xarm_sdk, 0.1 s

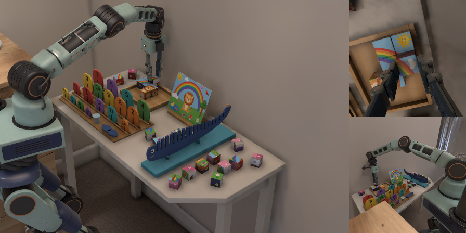R 627 317 79, -1 0 -100, 98 22 -1, 35. Base. Camera -292 -1671 1312, 38 74 -55, 89 -45 1
arm.set_servo_cartesian([626.7, 316.9, 79.1, -179.6, -0.2, 102.8])
arm.set_gripper_position(215)
base.move(0.0, 0.0, 0.0)

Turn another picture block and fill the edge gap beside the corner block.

arm.set_servo_cartesian([626.2, 318.2, 68.1, -179.5, -0.2, 102.8])
arm.set_gripper_position(154)
